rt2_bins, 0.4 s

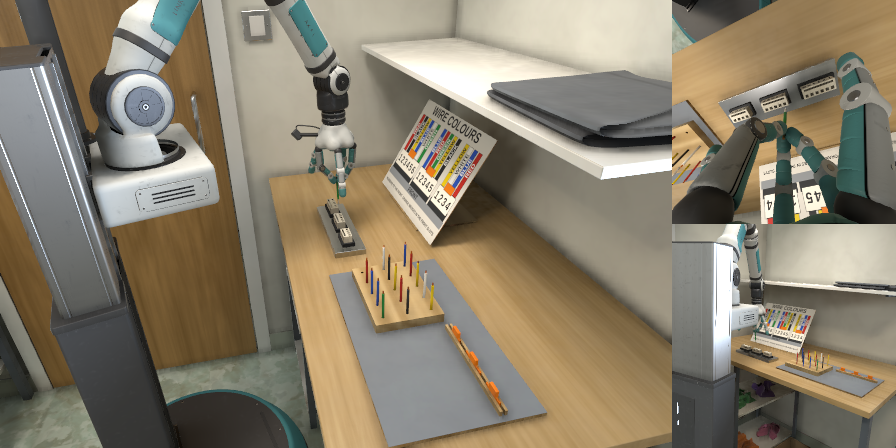R 510 113 151, 0 -1 -100, 100 2 0, 1, tips 0 -7 146, 91 -30 144, 5 7 147, -6 7 147, -89 -29 145. Base. Camera 23 -912 630, 37 80 -48, 90 -44 -4

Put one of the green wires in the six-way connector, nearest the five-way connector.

0 137 163 114 128 128 128 255 128 128 128 127 129 128 128 128 128 128 128 128 128 128 128 128 128 128
